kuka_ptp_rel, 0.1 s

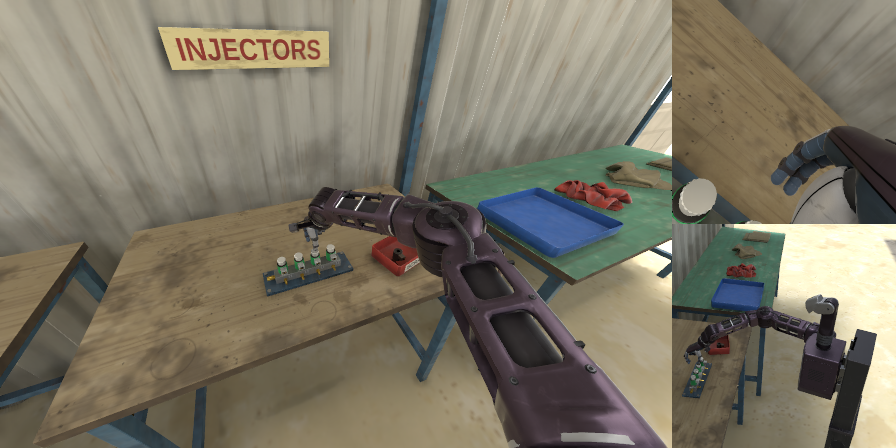R joints 94 11 -110 58 81 -45 42, 665 -1 944, -1 1 -100, 97 26 -1, 32, tips 12 18 105, 20 62 106, 5 62 105, -8 34 55, -18 33 50. Torso joints 653. Base. Camera 132 -11 1391, 81 -9 -58, -11 -99 0

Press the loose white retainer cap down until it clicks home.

PTP_REL {A1 0.83, A2 0.28, A3 0.28, A4 0.82, A5 0.05, A6 -0.77, A7 0.16}
GRIP(37.3)
SET_thumb({thumb_x 0.1, thumb_y -2.9, thumb_z -0.5})
SET_index({index_x 0.0, index_y 2.6, index_z -0.5})
SET_middle({middle_x 0.0, middle_y 1.7, middle_z 0.0})
